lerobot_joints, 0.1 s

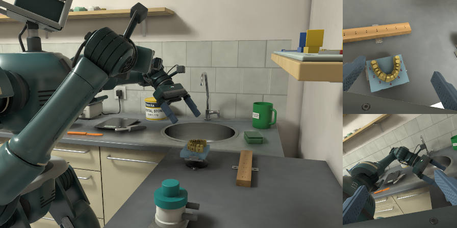R joints 60 31 -24 102 -47 77 -25, 387 -60 365, -32 95 -7, 93 29 -23, 110. L joints 71 79 -61 142 -115 67 47, 416 228 168, 67 -24 -71, -34 -94 0, 110. Torso joints 405. Base. Camera 722 -662 384, -36 91 -22, 93 37 -1
{"right_j1.pos": 59.7, "right_j2.pos": 31.3, "right_j3.pos": -24.3, "right_j4.pos": 101.8, "right_j5.pos": -47.1, "right_j6.pos": 77.3, "right_j7.pos": -24.7, "right_grip.pos": 100, "left_j1.pos": 71.4, "left_j2.pos": 79.3, "left_j3.pos": -61.1, "left_j4.pos": 142.2, "left_j5.pos": -115.5, "left_j6.pos": 66.6, "left_j7.pos": 47.2, "left_grip.pos": 100, "t1.pos": 404.9, "forward.pos": 0.0, "left.pos": 0.0, "turn_left.pos": 0.0}

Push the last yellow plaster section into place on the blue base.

{"done": true}
